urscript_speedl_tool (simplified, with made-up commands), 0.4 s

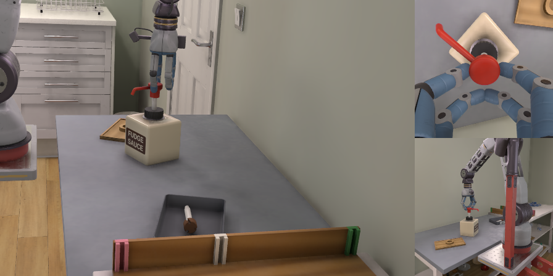R -87 400 1541, 0 100 0, 6 0 100, 30, tips 18 -22 146, 18 24 146, -18 6 141, -18 -4 140. Camera 600, 2 33 94, 100 -7 0

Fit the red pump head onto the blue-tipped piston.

speedl(in_tool([0.000, 0.000, 0.017, -0.01, -0.01, 0.00]), a=5)
rq_move(224)
set_thumb([0.000, -0.034, 0.022])
set_index([0.000, 0.050, 0.037])
set_middle([0.000, 0.025, 0.018])
set_ring([0.000, -0.026, 0.018])
